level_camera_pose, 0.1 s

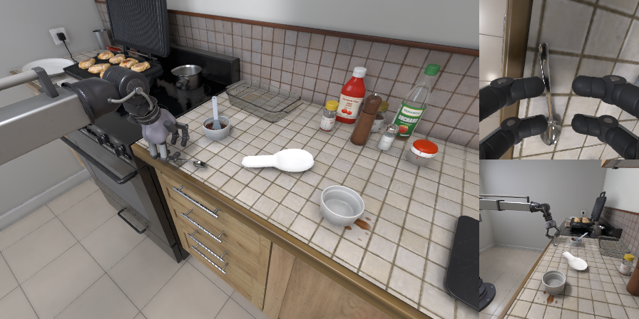R -195 435 544, 20 94 28, 36 -33 87, 20, tips 18 -18 131, 18 18 130, -18 18 130, -18 -18 130. Camera 476, -1 66 75, 100 2 0
R451609386520594528536467587020t500500500i500500500m500500500r500500500

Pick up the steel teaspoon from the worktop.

R451609386519594526536468588020
